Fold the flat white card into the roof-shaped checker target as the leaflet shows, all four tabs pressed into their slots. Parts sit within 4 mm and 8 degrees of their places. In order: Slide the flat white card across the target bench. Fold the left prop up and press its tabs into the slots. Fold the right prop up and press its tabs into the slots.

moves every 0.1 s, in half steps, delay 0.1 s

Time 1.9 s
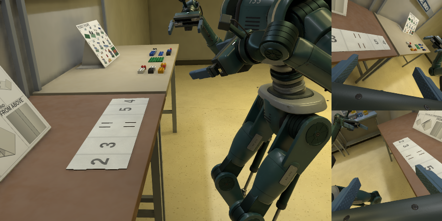C521 R515537564480539410403506524110e571575628 L521541443446531578565457562110e616563400

hold
B498502499
B495506495
B489513489
B484519484
B479525480
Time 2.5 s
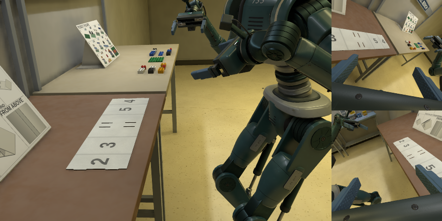C521 R519538563478538410404506526110e575575626 L523541442448531579566457561110e616563397

B476529477
B473532474
B472535472
B471536471
B471535471
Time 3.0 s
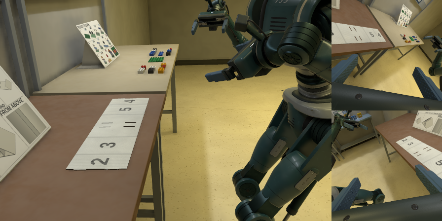C521 R540537555469538413407505535110e600575613 L532541434455531584572457554110e620563382

B472534472
B475531475
B478527478
B482521482
B486516487
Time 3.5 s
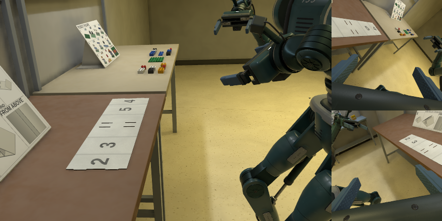C521 R559537545461539416410505544110e626575597 L540541425463531588577457547110e623563364

B492509492
hold
hold
hold
hold
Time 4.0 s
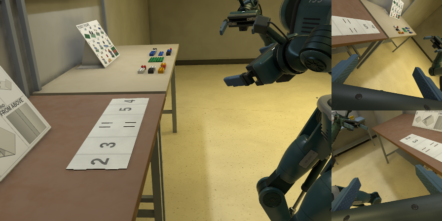C521 R563537543459539417411506546110e633575592 L542541424465531588578457546110e623563360

hold
hold
hold
R500504500 L500504500
R500514500e500514500 L500514500e500514500
R500528500e499530502 L500528500e498530499
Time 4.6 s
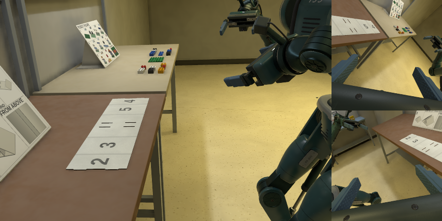C521 R563538543459539417411505546110e633575592 L542541423465531588578457546110e624563360

R500542500e500542500 L500542500e500542500
R500550500e505548494 L500550500e503546503
R500550500e505548494 L500550500e505546504
R500544500e501542498 L500544500e502542501
R500544500e501542498 L500544500e500542500
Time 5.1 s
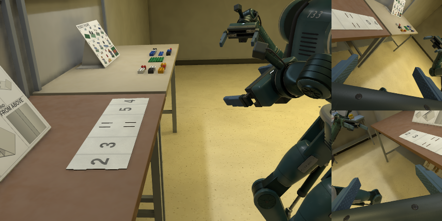C521 R563550543459539417411505546110e633586591 L542554423465531588578457546110e624573360

R500542500e500542500 L500542500e500542500
R500542500e500542500 L500542500e500542500
R500540500e499540502 L500540500e498540499
R500540500e500540500 L500540500e500540500
R500538500e499538502 L500538500e498540499
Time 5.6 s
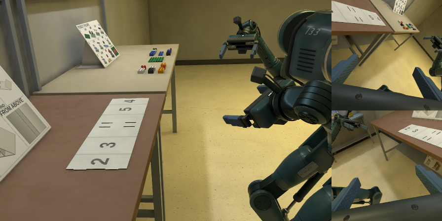C521 R563563543459539417411506546110e634599591 L542566423465531588578457546110e624587360

R500538500e497538503 L500538500e498540499
R500532500e494536508 L500532500e495538496
R500520500e494524508 L500520500e495526496
hold
hold
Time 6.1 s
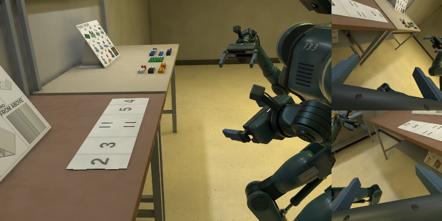C521 R563569543459539417411506546110e633607592 L542573423465531588578457546110e623595360

hold
hold
hold
R496500499494502495500 L496500502504498495500
R487498497488504490500 L489500507512496489500
R475498495478506479500 L478500510520492480500
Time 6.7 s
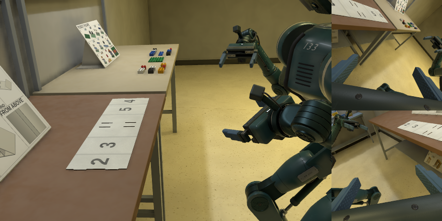C521 R562569543460537416412509547110e632607592 L541573424465530589576454546110e623594360

R464498493466510469500 L467500514529486469500
R450498491451516456500 L456500518541482458500
R437498491442520445500 L448500521551478449500
R430498490437522441500 L441500523558476444500
R428498492434524442500 L438500521561474444500
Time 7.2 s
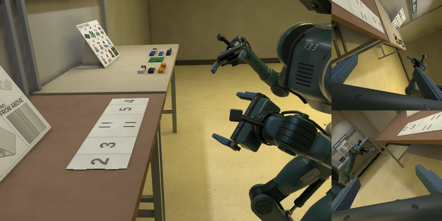C521 R549569540459517411432559543110e630608591 L530573429459511591545416531110e619594359

R429498494431524442500 L439500519561474444500
R429498497429522445500 L442500516562474445500
R428498499426524445500 L440500515565474448500
R428500502423524445500e496526471 L440502512567472449500
R428500504420524445500e496524471 L441502510571472447500
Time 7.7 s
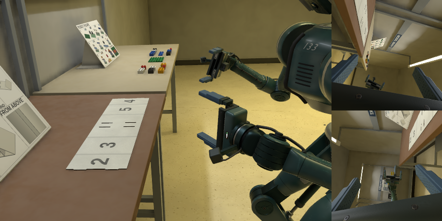C521 R532569538443490418476597504110e629612587 L515573433441489580499401486110e615596360

R432502506421524451500e494514482 L445500509568474450500
R442502506430520459500e494502498 L452500507559478458500
R452502507441516468500 L459502505551482467500
R458500503448516472500 L465502504546484471500
R463500500453512475500 L469502505540486474500
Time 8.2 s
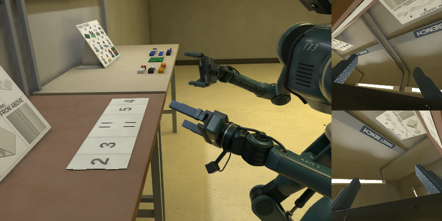C521 R515569539421472445511581443110e626614584 L501573435419478555471433431110e606599362

R472500502457510479500e459400591 L474500506535488477500
R471506507462510480500e459430554 L475500505532488480500
R469508508464512480500 L476500503531488482500
R468506507460512479500 L475502505534488479500
R456508505442516472500 L464502506550484472500
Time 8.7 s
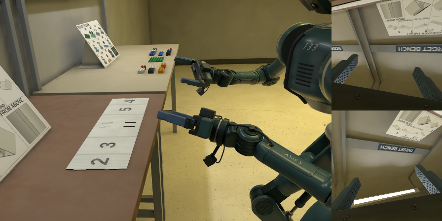C521 R505570540409472468516546413110e615596601 L493574436408481536470470409110e596604369

R442512506423520464500 L451502511565478463500
R435514502416522460500e419538444 L446504514572476459500
R438514499415522462500e415536433 L447504516573478457500
R442512498415522464500 L449504517573478460500
R442512498415522464500 L450502518572476461500
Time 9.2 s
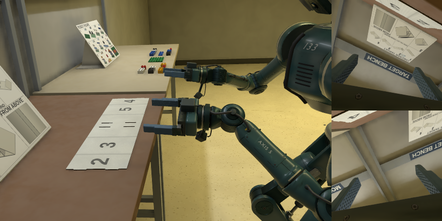C521 R489572541400492502500472404110e594606585 L480575440401502511491538408110e580616396

R443510496416522463500e416514408 L453500521571474460500e432498623
R447508492416522463500e416500408 L455500522571474460500e432480618
R449508489419524465500e421490407 L458500522569474462500e436468609
R454508490425524468500e429480414 L461500522565474463500e444458597
R461504490432522471500e440472425 L466500521557478467500
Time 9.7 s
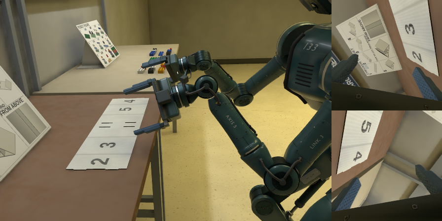C521 R476574539405529514468421448110e576607564 L468575445405532500527581448110e565613422

R467502490441520474500e451468440 L473500519549480470500
R475502489454514480500 L480500514539484476500
R482502490465510483500 L486498514530488483500
R488502492478508489500 L491500511518492489500
R492500494487504494500 L495500506511496493500
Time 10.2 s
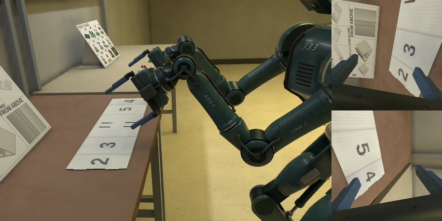C521 R467575537417555507445416497110e563599549 L462575450416555504554584491110e556602438

R497500497494502498500 L497498503505498497500
hold
hold
hold
R490506499500500500500 L491504498
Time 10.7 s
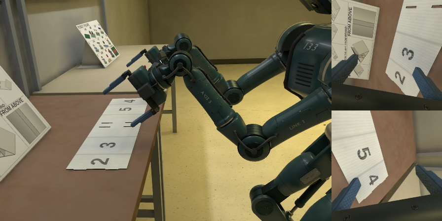C521 R466575536418557505443418504110e562598547 L461575451418557505557582497110e555600440

R476512498 L477510496
R451522495 L456522494
R434532494 L441532492
R427540493500500503500 L437540491
R434544494499500507500 L441544492500500503500
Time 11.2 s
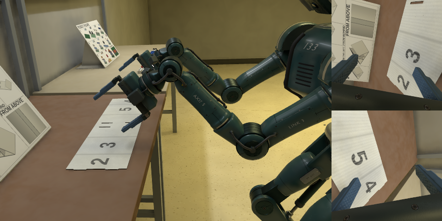C521 R457580535418558505443418504110e560595545 L452579450418558505557582496110e553598439

R449544496501500508500 L454544495
R463542497501500508500 L470542495500500503500
R481532497 L484530497
R496524499 L496522499
R506518500 L506512500
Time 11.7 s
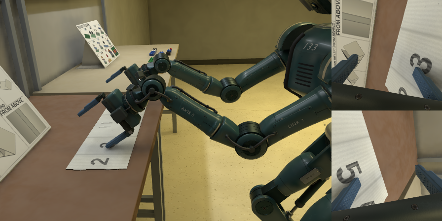C521 R445590534415553505447415503110e559594543 L442590448417556505556583497110e551597437

R514518499500500494500 L514512499500502497500
R531520497501502490500e512518508 L530514499
R549520497499502489500e519528511 L545514496500502494500
R565520498499502489500 L558514497
R572520496499502492500 L564514496500502494500e535540493
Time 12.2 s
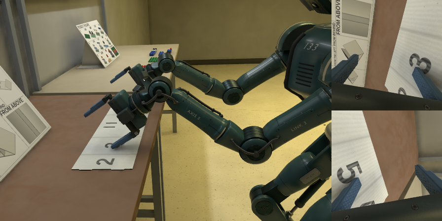C521 R452590533416555506446416504109e563599544 L449590448417556506556583496109e557603437

R572520496 L566514496
R566520496500504494500 L561512496501502496500
R549518497 L543512499
R533518499 L527512499
R516518500 L513512500498502496500
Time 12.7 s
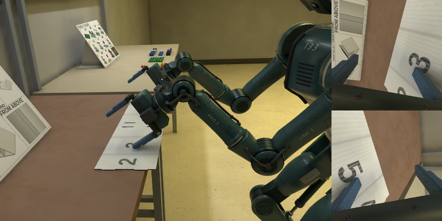C521 R467590532417555507445416505108e570607545 L462590446417556507556583496109e563610436

R507518501
L502512501
hold
R503514500 L502510501
R503502500 L502498501
R506486502500500494460 L504484498501500498460
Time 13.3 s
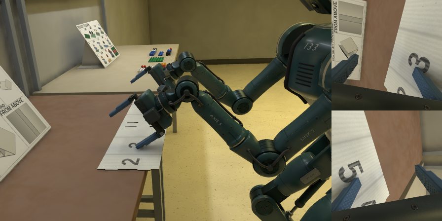C521 R469590532417556507445417505109e570608545 L464590447418556508556583495109e564610436

R522474505499500504460 L519472493502500507460
R542468509501500517460e527522520 L541468485501500517460
R569478524502500525460 L564478468502500525500
R587488537503500531460 L578488451503500531500
R593498545503500534460 L585500441503500534500e606562456
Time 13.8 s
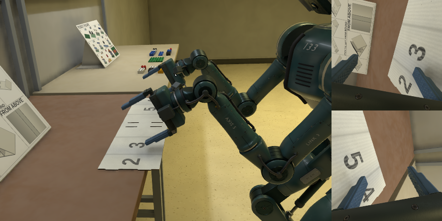C521 R480585536411545507455411504077e576612549 L475584441411544508544590496106e570615434

R589510547504500535468 L582512438503498534460e622556452
R583530547504502535500 L576532438503498534460
R575546545504502535500e664534529 L568548445503500534460
R554564533504500532500e652520506 L551566459503500534466
R534574521504500529500e626512476 L532578475504500529500
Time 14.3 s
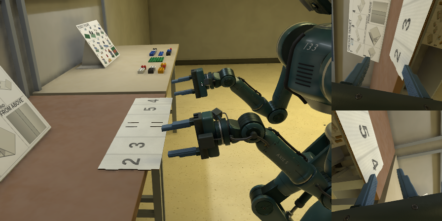C521 R504594548401512508489401501040e621627558 L496593425401511509511599499056e612630420

R518564510502500523500e581506461 L517568486503500521500
R507544504501500514500e541504467 L507544495501498514500
R502522501e516502482 L503520500
Re504500493 L500508500
hold
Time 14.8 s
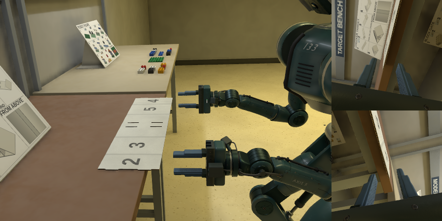C521 R506604549400500508500400500040e633628552 L498604423400500508500600500040e624629418

hold
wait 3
R497498500
hold
hold
hold
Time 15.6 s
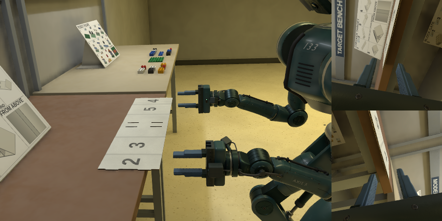C521 R506604549400500508500400500040e632628552 L498604423400500508500600500040e624629418

R492500501 L492498501
R480500502 L479496500
R465500501 L462496502500502500500
R455500501500500500488 L452496504500502500488
R452500501 L451498503
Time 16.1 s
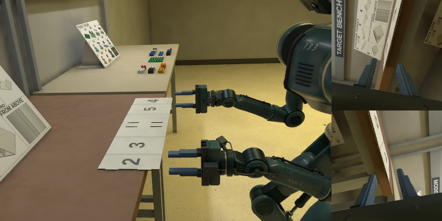C521 R500604549400500508500400500040e625628552 L492603424400500509500600500040e616629417

R458500503500500500480 L456500502500500500476
R469500503e469498505 L469500503
R482500500e482498506 L482500503
R492500501e492500504 L492500501
Re497500500 L497500500
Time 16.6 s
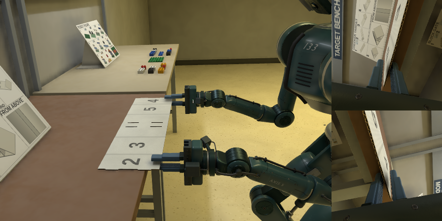C521 R492604549400500508500400500016e618628553 L483603424400500509500600500015e609629418

hold
R502500501500500500484 L502500501500500500484
L500500500
hold
hold
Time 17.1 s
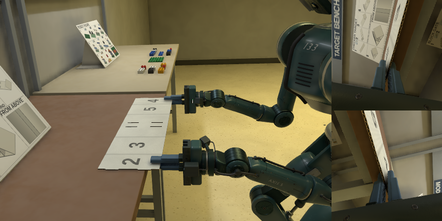C521 R492604550400500508500400500003e618628553 L483603424400500509500600500003e608629418

hold
hold
L500496500494500500500
R500500500 L500494500487500502500
L500490500477500502500
L502486501466500503500
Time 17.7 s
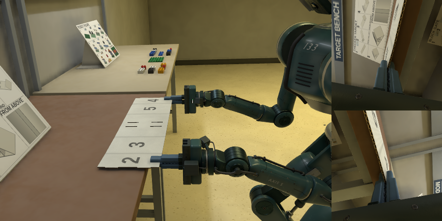C521 R492604550400500508500400499002e618628553 L483602424400500509499600494002e608629417

L502482504452500504500
L500480506442500506500
L499478510435500505500
L500478513430500506500
L501480517430502506500e485488453
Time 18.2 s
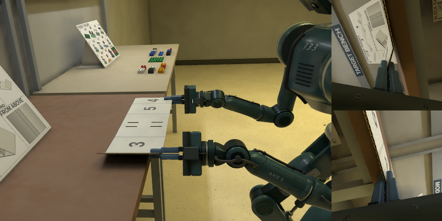C521 R492604550400500508500400499002e618628553 L483596426400500508496584447002e606628411

L502482520430502506500e483486452
L502486523430500506500e481486455
L502488523432500506500e480486459
L502490525432502506500
L502494525430502506500
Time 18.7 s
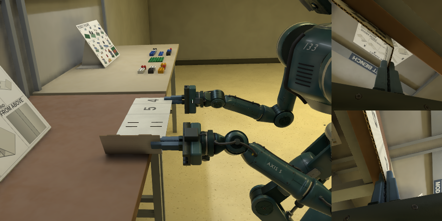C521 R492604550400500508500400500002e618628553 L484592431400500508492534406002e601625400

L502498528430502506500
L502500528431500504500
L502504528432500506500
L501508527431502507500
L502510525432502506500e473476470
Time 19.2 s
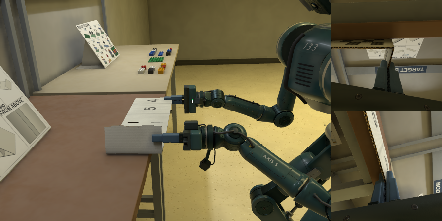C521 R492604550400500508500400499002e618628553 L484592439400500508492469405002e595620392

L503510524432500506500e471474470
L503498524431500504500e467472474
L501484524430500506500e460470479
L501472527432500506500e453470484
L503464531432500506500
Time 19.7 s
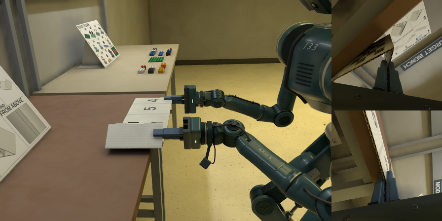C521 R492604550400500508500400500002e618628553 L485590446400500509496414449002e584611384

L503464537432500506500
L503468542431500507500
L502474547431500507500
L504478548431502507500
R500500500498500499500 L504486548431502507500
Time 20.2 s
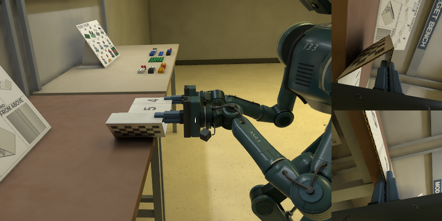C521 R492604550400500508500400499002e618628553 L486583456400500508501400505002e572606386

L504492551431502507500e454474524
L503500552430500506500e455474525
L504506551430500506500
L504514548431502507500
L504518545431502507500
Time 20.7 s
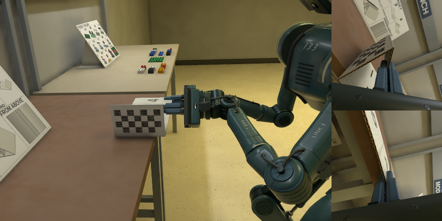C521 R492604550400500508500400500002e618628553 L487582469400500508505424565002e560600393

L503522539437502507500
L503524534444500505500
L502524525455500504500
L501520517463500503500
L501514511475502502500
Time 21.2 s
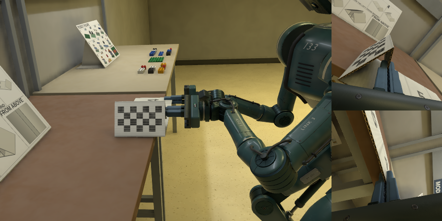C521 R492604550400500508500400500002e618628552 L488588478400500508508466594002e555597400

L502510507486502501500
hold
hold
hold
L502506504489500501500
L502514507477500502500e492492504
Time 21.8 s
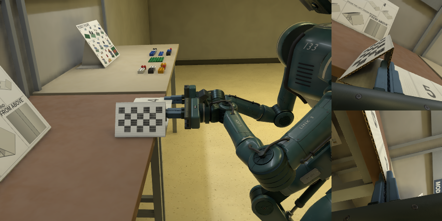C521 R492604550400500508500400500002e618628553 L488590480400500509508476597002e554596401

L501516508475502502500e490488502
L500514506477502502500
L500512506483500501500
L500508506489500501500
L500508503492500501500
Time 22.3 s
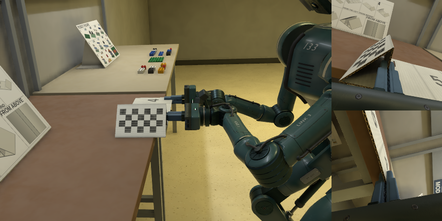C521 R492604550400500508500400500002e618628553 L488594481400500508508495599002e552594402

L500512503494502500500
L502518501494502500500
L500524500
L500524500
R498504499 L500520500
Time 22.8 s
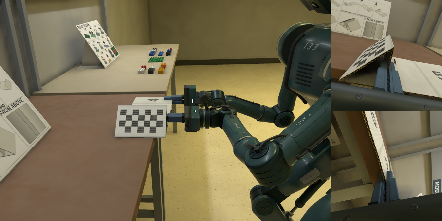C521 R492603550400498508502400500002e618628552 L489595482400498509509500600002e552595403

L500512500
L500502500
L500494500
L500488500
L500488500
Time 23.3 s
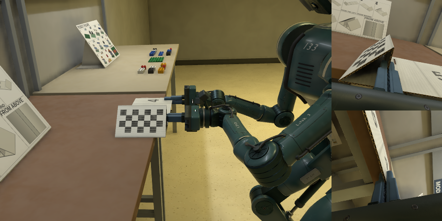C521 R492604550400500508500400500002e618628552 L488595482400500509509500600002e552594403

hold
hold
L500504500
L502508501500500500514
L502508501
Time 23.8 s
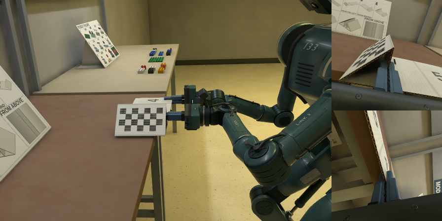C521 R492604549400500508500400500002e618628552 L488594482400500509509500600002e552594402

hold
hold
L501500498
R500498500506500500500 L507500498
R500494500511500499500 L518498497
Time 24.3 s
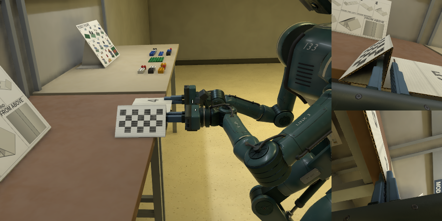C521 R492604549400500508500400500002e618628553 L489595482400500509509501600016e552594403

R500490500523500498500 L537492497
R500486500534500497500 L551484493
R500482497548500496500e489490541 L550464490500504494500
R499478492558500494500e484484552 L540446490496510486500
R499478489563500493500e479480556 L516430490492520475500
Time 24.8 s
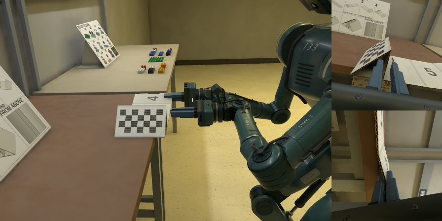C521 R492600549400500508498405469002e616626558 L500589480401503511511501599016e553595400

R499478486569498493500 L492426491489526467484
R499480483569498493500 L466436497487532460500
R497484482567498492500 L448450503485534456500
R497486479569498493500 L431470507485534456500
R498488477569498493500e469468542 L421486509487532460500
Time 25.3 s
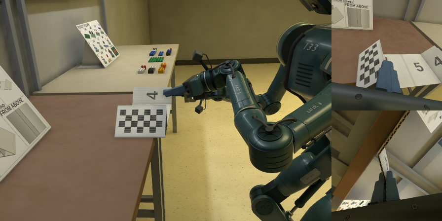C521 R491594544400500508493447415002e609619573 L491572480417542536541504591000e547573389

R498492475569500493500e468468538 L417500511492526469500
R498496475569500493500 L422512512495518478500
R496500473570498491500 L431528510498510487500
R496504473570498491500 L441540508
R496510473569500493500 L462546505
